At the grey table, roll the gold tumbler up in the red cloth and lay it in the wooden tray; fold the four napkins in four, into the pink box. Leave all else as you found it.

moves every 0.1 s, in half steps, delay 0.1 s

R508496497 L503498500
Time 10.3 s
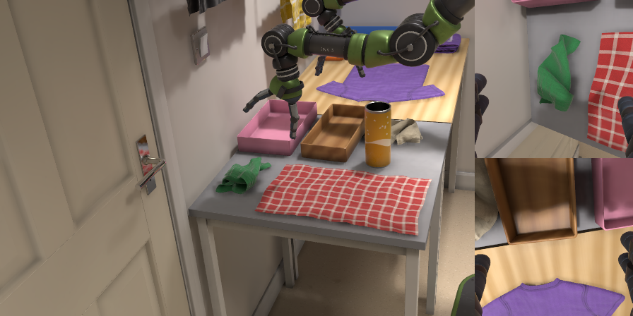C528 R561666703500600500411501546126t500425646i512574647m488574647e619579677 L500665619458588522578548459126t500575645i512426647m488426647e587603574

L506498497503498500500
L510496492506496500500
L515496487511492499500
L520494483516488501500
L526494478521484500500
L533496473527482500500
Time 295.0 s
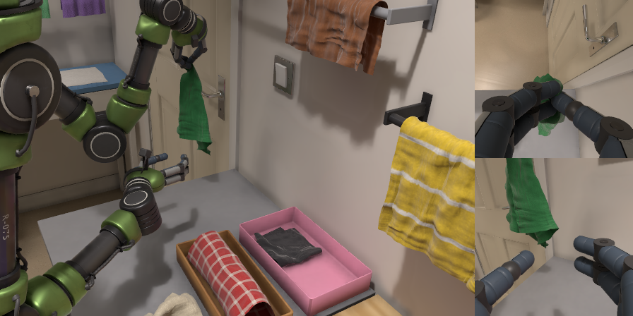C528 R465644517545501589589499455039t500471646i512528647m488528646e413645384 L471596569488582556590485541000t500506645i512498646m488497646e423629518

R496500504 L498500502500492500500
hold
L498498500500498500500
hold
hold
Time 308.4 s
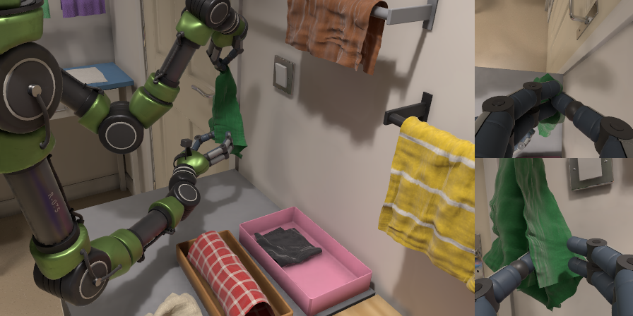C528 R494640545563466569574500433023t500480646i512521647m488521646e432647418 L494594559485582555588485546000t500506645i512498646m488497646e436619511

Rt500506500i500495500m500495500
Rt500506500i500495500m500495500
Rt500506500i500495500m500495500
Rt500506500i500495500m500495500
Rt500506500i500495500m500495500
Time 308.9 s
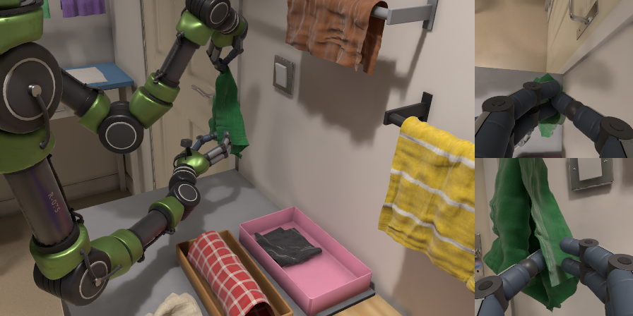C528 R494640545563466569574500433007t500489646i512514647m488514647e432647418 L494594559485582555588485546000t500506645i512498646m488497646e436619511

Rt500505500i500495500m500495500
Rt500506500i500495500m500495500
Rt500506500i500495500m500495500
Ri500494500m500494500
Rt500503499i500493499m500493499
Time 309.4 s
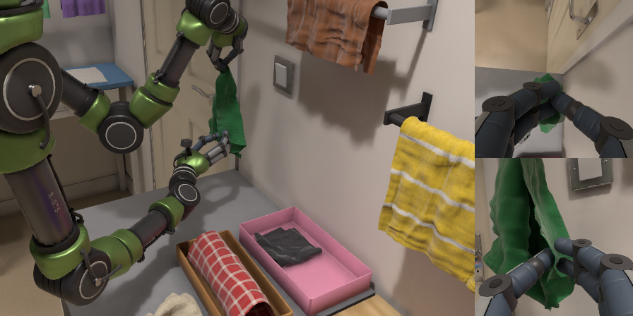C528 R494640545563466569574500433000t500495647i512509648m488509647e432647418 L494594559485582555588485546000t500506645i512498646m488497646e436619511

Ri500492499m500492499
Rt500509496i500493497m500494497
Rt500519490i500486493m500487493
Rt500528483i500480489m500480489
Rt500530481i500477488m500478488
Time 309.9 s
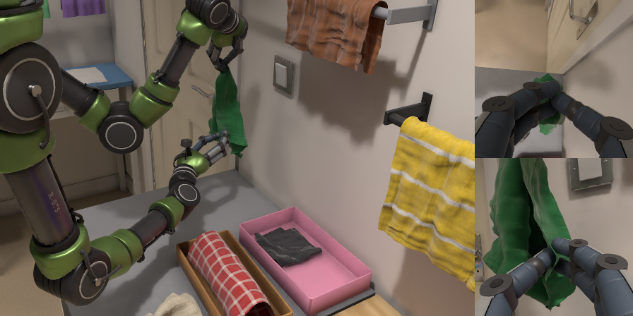C528 R494640545563466569574500433000t500495647i512506647m488505647e432647418 L494594559485582555588485546000t500506645i512498646m488497646e436619511

Ri500478488
R498500500t500528482
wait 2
R498500500
hold
R498500500
hold
R498500502
hold
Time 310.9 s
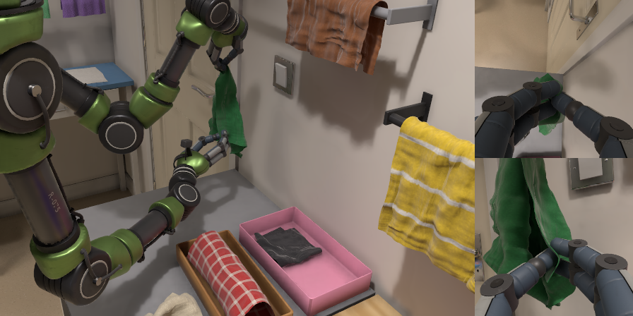C528 R494641545563466569574500433000t500496646i512505647m488504646e432647418 L494594559485582555588485546000t500506645i512498646m488497646e436619511

hold
R498500500
hold
hold
R498498500
hold
R498500500
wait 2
